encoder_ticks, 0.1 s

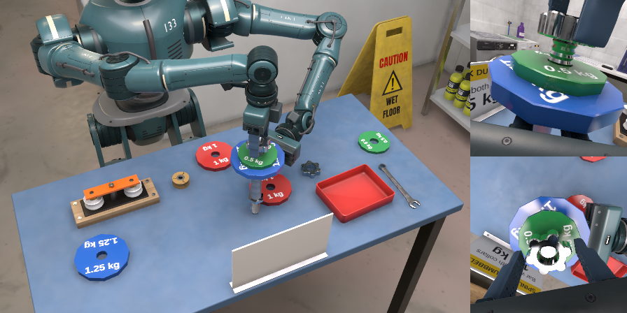R joints 105 -18 -87 44 -80 99 -164, 482 138 252, 1 0 -100, -73 68 -1, 68. L joints 74 67 -102 112 45 24 -154, 482 132 167, 50 -87 -2, -87 -50 1, 27. Torso joints 408. Base. Camera 1267 -283 1056, -66 30 -69, 42 91 0
3240,1848,1061,2553,1143,3177,185,68,2887,2809,885,3318,2560,2322,297,27,408,0,0,2048

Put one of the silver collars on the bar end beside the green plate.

3240,1848,1062,2554,1141,3177,158,68,2887,2808,885,3318,2562,2322,298,8,408,0,0,2048
